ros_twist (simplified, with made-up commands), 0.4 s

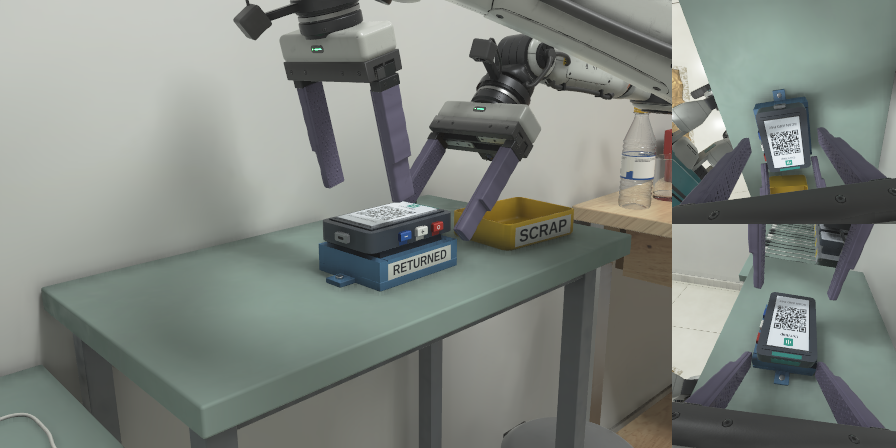R 456 -5 45, 19 68 -71, 96 -27 0, 96. L 485 96 108, -7 -23 -97, 96 -27 0, 100. Base. Camera 97 722 257, 55 -80 -26, -83 -56 -3

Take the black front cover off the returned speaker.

right_twist: {linear: {x: 0.000, y: 0.000, z: 0.000}, angular: {x: 0.00, y: 0.00, z: 0.00}}
right_gripper: {position: 0.096}
left_twist: {linear: {x: -0.019, y: -0.066, z: -0.044}, angular: {x: 0.50, y: -0.14, z: 0.00}}
left_gripper: {position: 0.100}
cmd_vel: {linear: {x: 0.000, y: 0.000}, angular: {z: 0.000}}
